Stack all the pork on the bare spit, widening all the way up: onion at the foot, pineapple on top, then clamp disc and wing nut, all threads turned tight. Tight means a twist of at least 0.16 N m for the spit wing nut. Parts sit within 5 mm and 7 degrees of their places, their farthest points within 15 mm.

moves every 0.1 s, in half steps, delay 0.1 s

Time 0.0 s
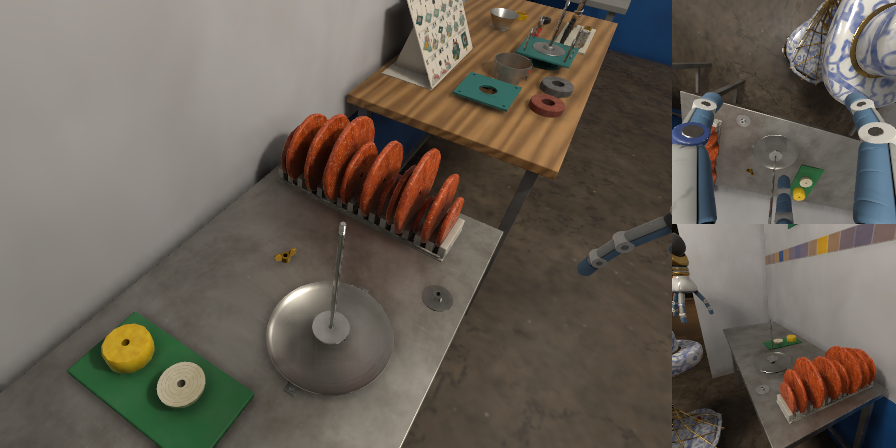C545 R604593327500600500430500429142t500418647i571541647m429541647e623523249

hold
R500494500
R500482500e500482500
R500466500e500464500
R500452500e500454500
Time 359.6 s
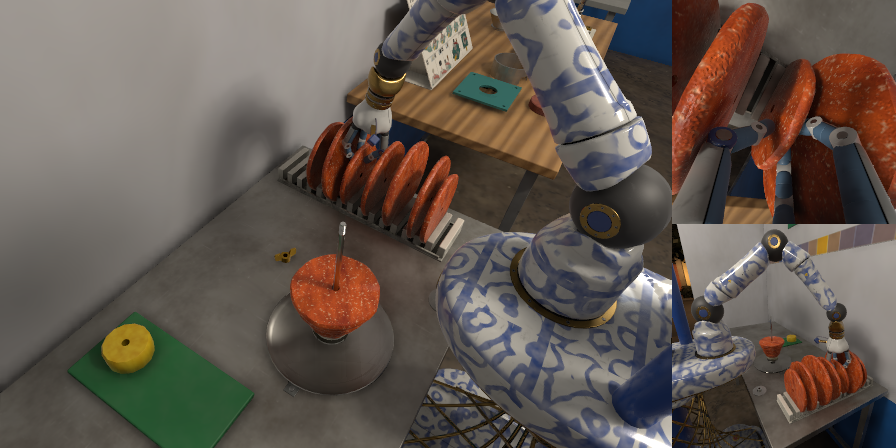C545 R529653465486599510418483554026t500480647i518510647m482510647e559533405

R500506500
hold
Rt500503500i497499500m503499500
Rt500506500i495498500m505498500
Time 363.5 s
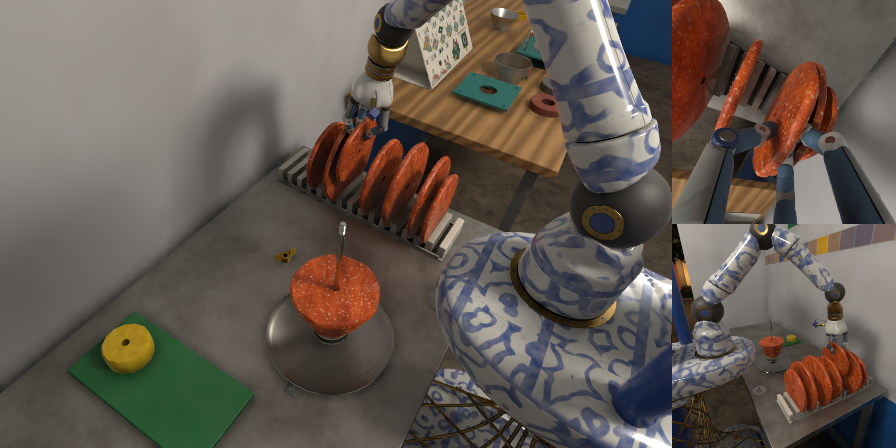C545 R525632459486598510418482554005t500484646i506505644m495505644e562522394

R447420418500498500500
R451422419498496502500
R454424422497494506500
R466434432493490513500
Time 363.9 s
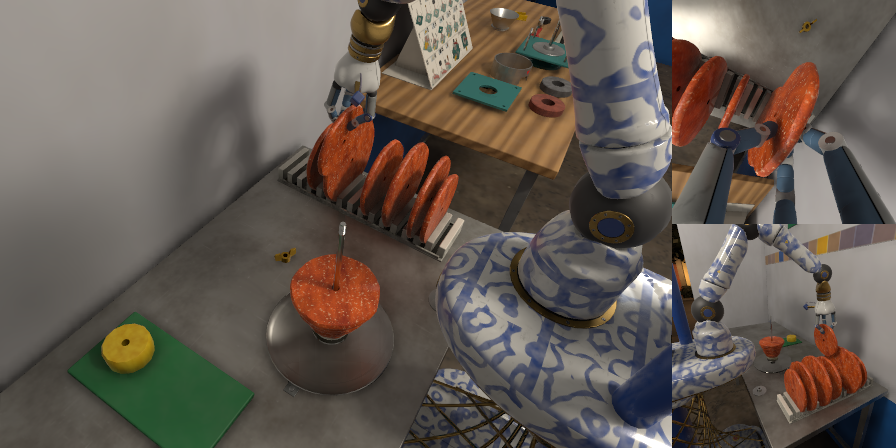C545 R514616443485598510417482553005t500484646i506505644m495505644e565514380

R481444443492482519500
R494454456489474526500
R506460460485470534500
R510464459485468536500
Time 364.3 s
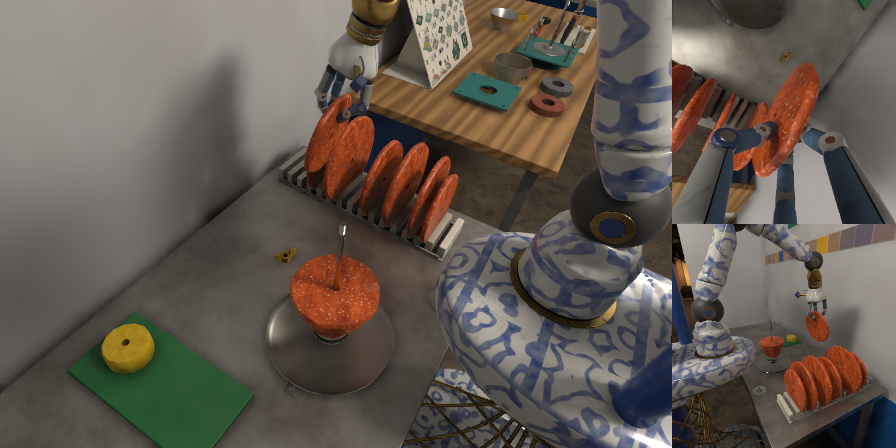C545 R509604430472596503414474544005t500484646i506505644m495505644e574508373

R513464456484466538500
R514464450484466538500
R514466448484466538500
R515470446485466536500
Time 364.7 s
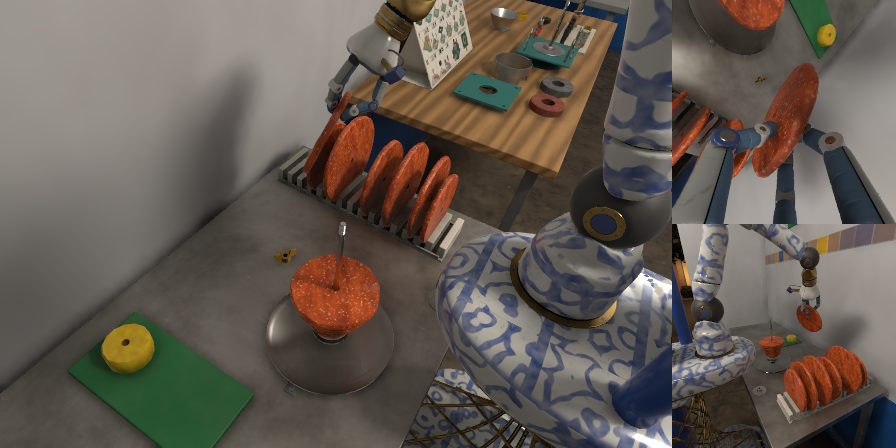C545 R511596420450585484415455528005t500484646i506505644m495505644e584505371

R514474448484466538500
R514480450484468538500
R516484450484466538500
R514488450484466538500
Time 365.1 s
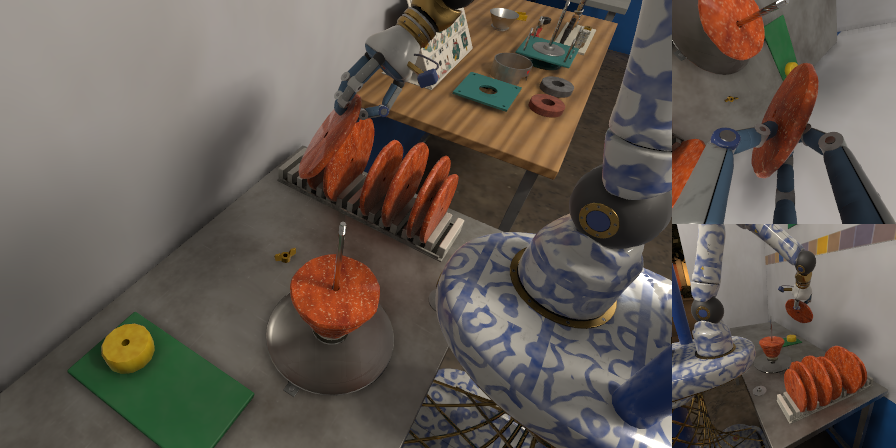C545 R513590408436568463424436514005t500484646i506505644m495505644e587505371

R512490451484468538500
R512494451484468538500e474516538
R510498451484466538500
R507504453486466538500
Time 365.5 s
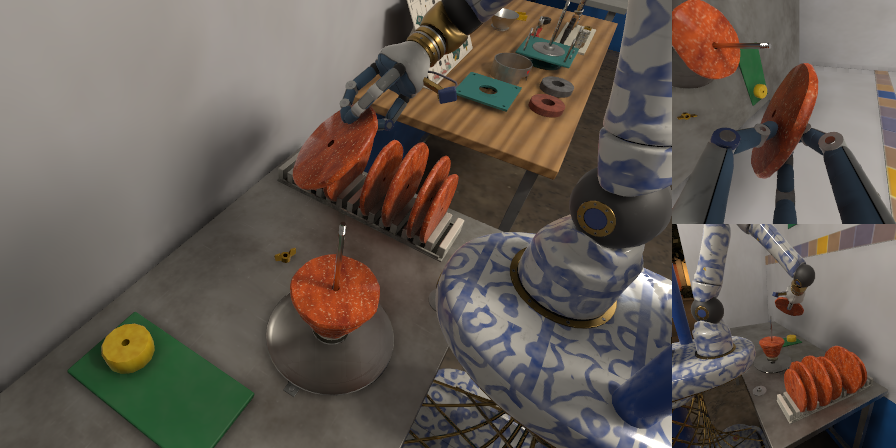C545 R515588397432545442441419505005t500484646i506506644m495505644e584507377

R505510452484468538500
R505516454485468536500
R503520454485466536500
R500526459485466536500
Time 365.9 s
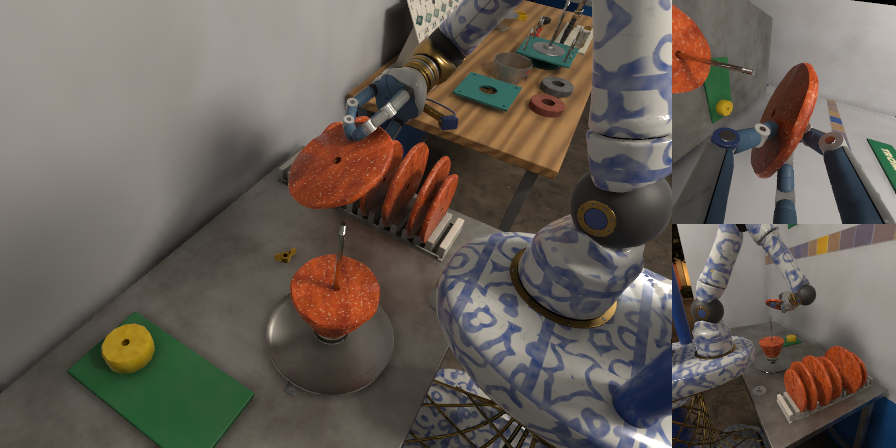C545 R517589386439522423464407502005t500484646i506506644m495506644e577513388

R497532465485468536500
R493538472487468536500e461572576
R492540478487470534500e476578581
R493538486488476528500e488574571
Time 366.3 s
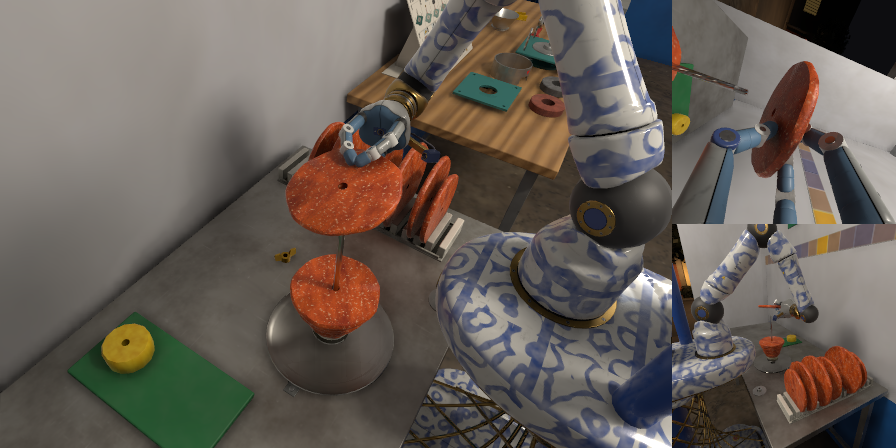C545 R516595378457500410488401506005t500484646i506506644m495506644e568525402

R494532491492482521500e493562554
R497520493496490511500e501540535
R498512498497496506500e506522522
hold
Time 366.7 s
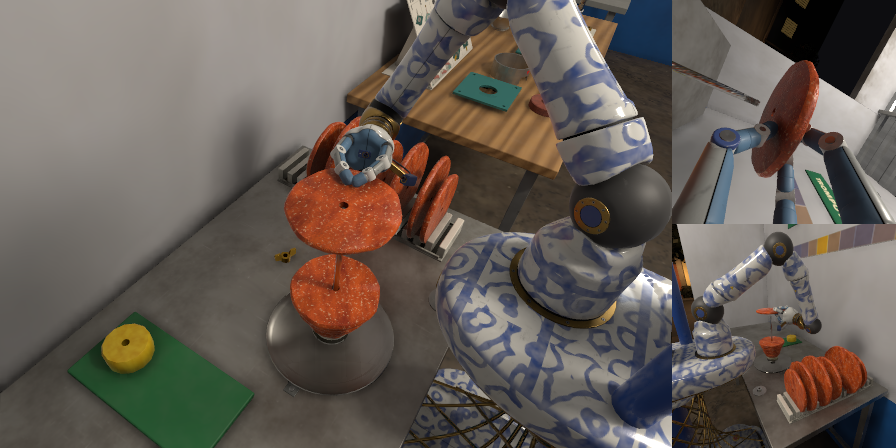C545 R515601375471489405503401511005t500484646i506506644m495506644e566538414

R500500500
hold
hold
hold
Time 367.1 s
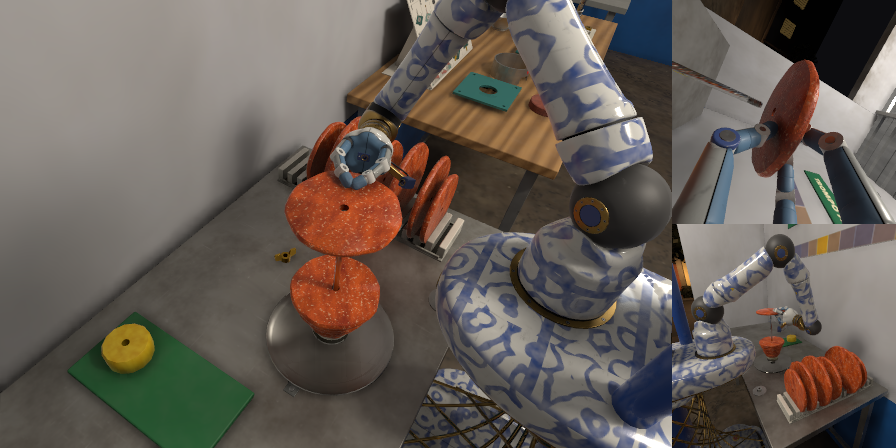C545 R515602375472488405503401511005t500484646i506506644m495506644e567539415

R500502500
R502506500498500502500e509510514
R502510500e512518521
R502512502497500504500e512520521
R502514500e509522518
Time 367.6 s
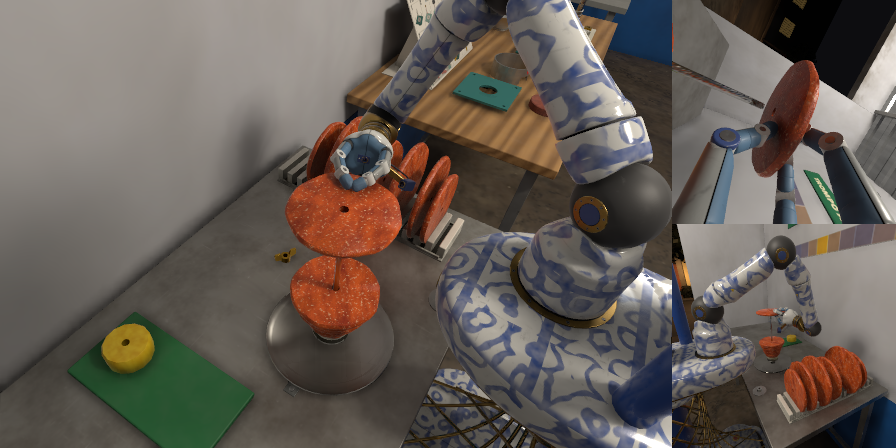C545 R515603375472487405504401512005t500484646i506506644m495506644e568541417

R502514500498500502500e511520518
R502514500e511520516
R500512500e509516514
R500508500502500498500
